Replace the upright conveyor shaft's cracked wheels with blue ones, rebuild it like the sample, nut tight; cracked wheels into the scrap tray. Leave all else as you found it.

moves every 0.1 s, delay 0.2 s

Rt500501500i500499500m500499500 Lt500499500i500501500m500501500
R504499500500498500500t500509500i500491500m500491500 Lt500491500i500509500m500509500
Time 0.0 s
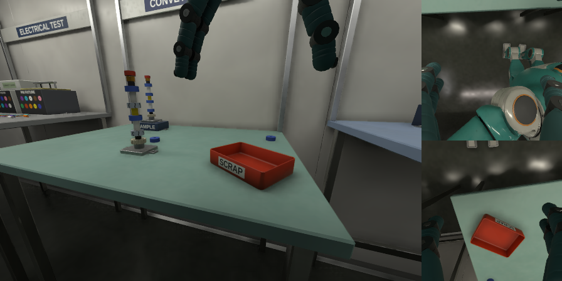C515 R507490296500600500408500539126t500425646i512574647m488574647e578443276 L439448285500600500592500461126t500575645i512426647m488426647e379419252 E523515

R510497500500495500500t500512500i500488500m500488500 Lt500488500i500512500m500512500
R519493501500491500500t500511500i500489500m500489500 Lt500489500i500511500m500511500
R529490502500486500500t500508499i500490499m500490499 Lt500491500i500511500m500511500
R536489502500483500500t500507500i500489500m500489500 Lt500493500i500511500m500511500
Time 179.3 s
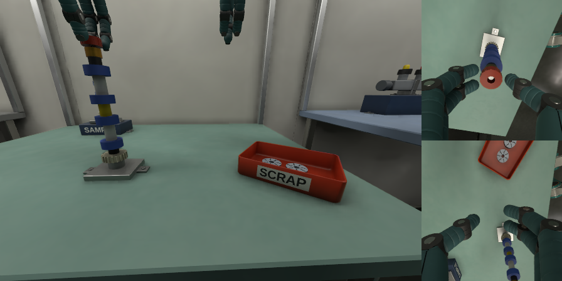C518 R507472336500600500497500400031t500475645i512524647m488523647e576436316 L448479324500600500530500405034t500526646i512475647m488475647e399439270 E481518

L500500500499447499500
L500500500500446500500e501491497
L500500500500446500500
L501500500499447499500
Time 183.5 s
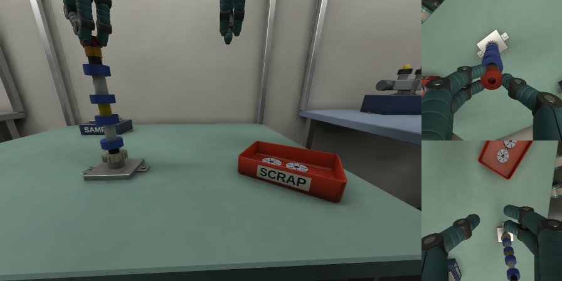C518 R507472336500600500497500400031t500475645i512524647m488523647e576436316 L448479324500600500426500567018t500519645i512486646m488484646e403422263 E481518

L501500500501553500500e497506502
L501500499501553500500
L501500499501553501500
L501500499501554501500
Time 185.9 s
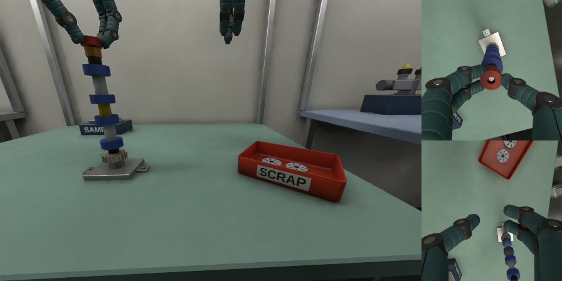C518 R507472336500600500497500400031t500475645i512524647m488523647e576436316 L448479324500600500459500409017t500519645i512485647m488484646e399440270 E481518

L500499500t500495498i500504499m500503499
Lt500501500i500499500m500499500
L500500500t500502500i500498500m500498500
Lt500503500i500497500m500497500
Lt500504500i500496500m500496500
Lt500506500i500491500m500494500
Lt500503500
Li500495500
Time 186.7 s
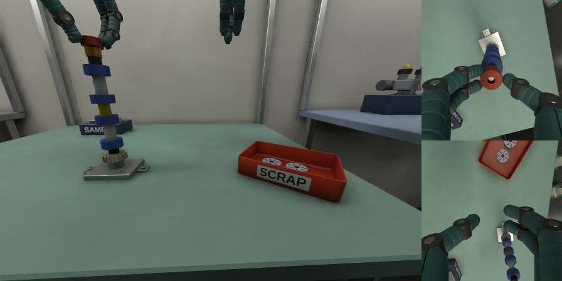C518 R507472336500600500497500400031t500475645i512524647m488523647e576436316 L448479324500600500460500408026t500524645i512481647m488479646e399440270 E481518

hold
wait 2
L499499500500497500500
L499500500500481500500
L500500500499465500500
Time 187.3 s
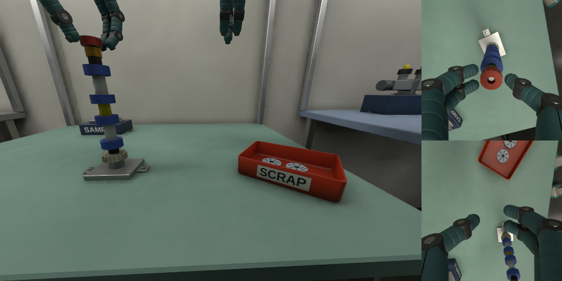C518 R507472336500600500497500400031t500475645i512524647m488523647e576436316 L448479324500600500460500408034t500526645i512475647m488475647e399440270 E481518

L500500500499457499500
L500500500500455499500
L500500500500455500500
L500500500500456500500e500493497
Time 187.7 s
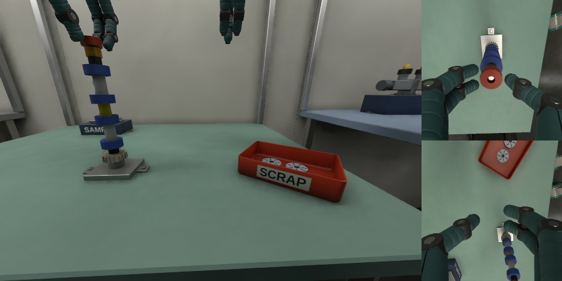C518 R507472336500600500497500400031t500475645i512524647m488523647e576436316 L448479324500600500502500400034t500526645i512475647m488475647e399439270 E481518

L500500500500456499500
L500500500499455499500
L501500500499456499500
L501500500500459500500
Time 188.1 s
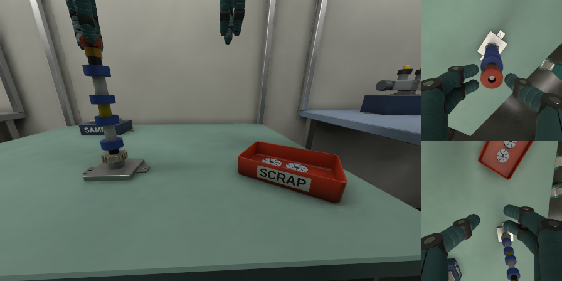C518 R507472336500600500497500400031t500475645i512524647m488523647e576436316 L448479324500600500564500423034t500526645i512475647m488475647e399437269 E481518

L500500500500474500500
hold
hold
L500500500500500500500
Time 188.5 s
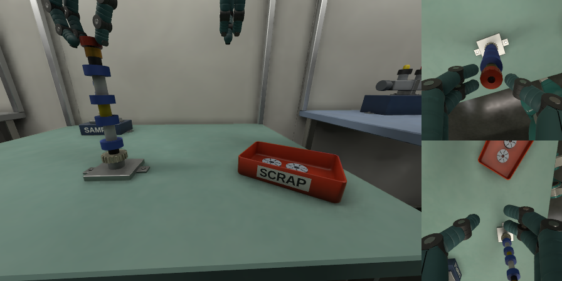C518 R507473336500600500497500400031t500475645i512524647m488523647e576436316 L448479324500600500595500468034t500526645i512475647m488475647e399436268 E481518

hold
Lt500496500i500505499m500504500
Lt500495500i500506500m500505500
Lt500495500
Lt500495500i500505500m500505500
Lt500495500i500506500m500505500
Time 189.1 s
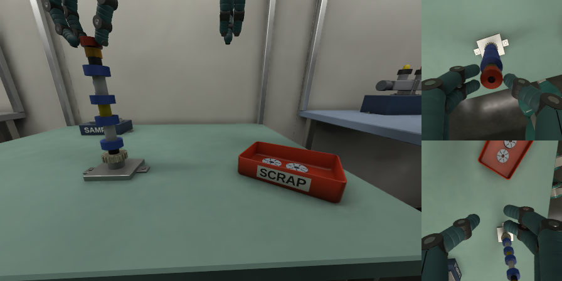C518 R507473336500600500497500400031t500475645i512524647m488523647e576436316 L448479324500600500595500469029t500523645i512478647m488478647e399436268 E481518

Lt500501500i500506500m500505500
Lt500501500i500501500m500505500
Lt500492497i500507497m500505498
Lt500475489i500518492m500515493
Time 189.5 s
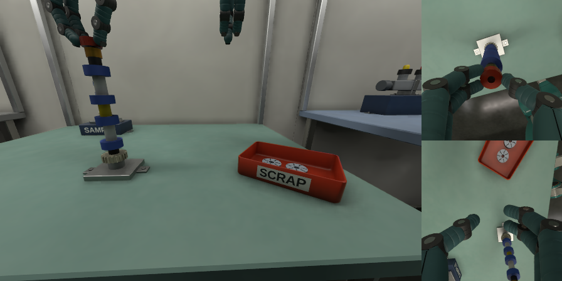C518 R507473336500600500497500400031t500475645i512524647m488523647e576436316 L448479324500600500595500469021t500521646i512482648m488483647e399436268 E481518

Lt500463480i500528487m500525488
L500500500500503500500t500469484i500523490m500520491e501496499
L499499500500516500500t500471485
L499499500500530500500
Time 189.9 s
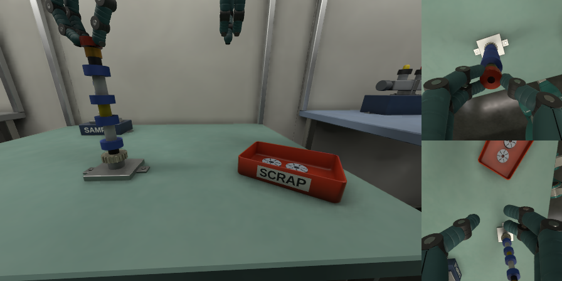C518 R507473336500600500497500400031t500475645i512524647m488523647e576436316 L448480324500600500595500468017t500518645i512484646m488485646e399436268 E481518

L499500500500537501500t500470484i500524489m500521490
L499500501501538501500t500467481i500527487m500524488
L499499501501535500500t500464478i500530485m500527486
L500499501500530500500t500462476i500531484m500528485
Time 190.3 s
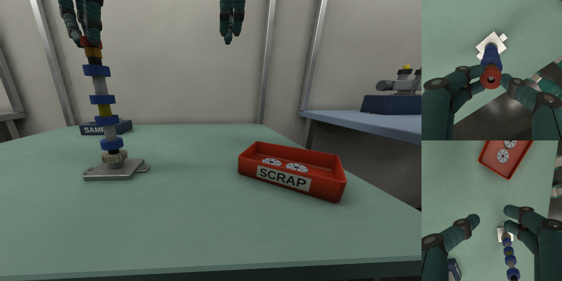C518 R507472336500600500497500400031t500475645i512524647m488523647e576436316 L448480324500600500572500431017t500518645i512484646m488485646e399437269 E481518

L500499501500527500500m500527486
L501499501501526500500
L502499502501517500500
Li500534482m500521489e502497500
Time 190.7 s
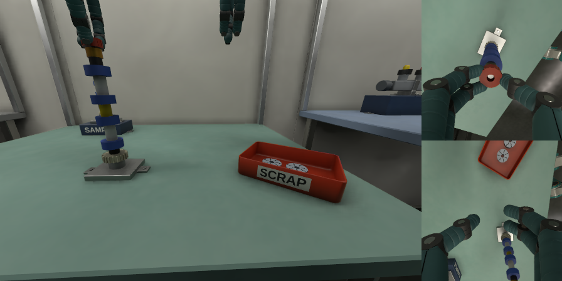C518 R507472336500600500497500400031t500475645i512524647m488523647e576436317 L448480324499600500537500407015t500518645i512482647m488489645e399439270 E481518

L504499502
L504499502500501499500i500535482m500518490
hold
hold
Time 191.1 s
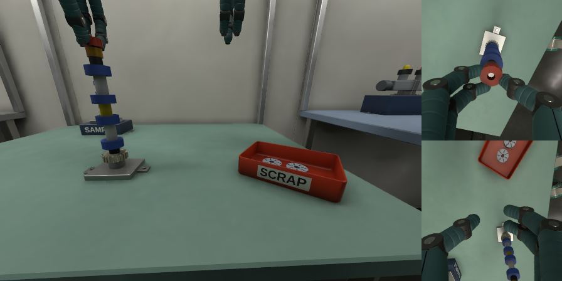C518 R507472336500600500497500400031t500475645i512524647m488523647e576436317 L447480324499600500527500404013t500517644i512482647m488492644e399438269 E481518

L505499502500511500500
L505499502500520500500
L505499502500516499500
Li500536481m500515492
